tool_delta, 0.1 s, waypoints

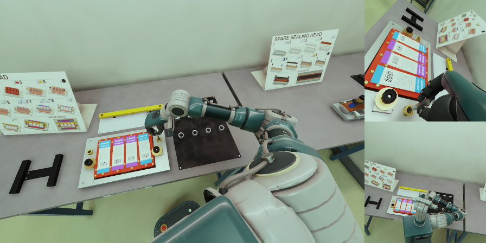R -115 564 318, 0 100 0, -99 0 13, 4, tips 16 38 124, 24 57 125, 6 57 125, -10 43 56, -22 41 51. Base. Head -30 56. Camera 1541, 0 83 56, 100 0 0

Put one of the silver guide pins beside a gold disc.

R503498522500500499496t501509497i499495499m500497498r500500500l501499501 B500500500 E501499
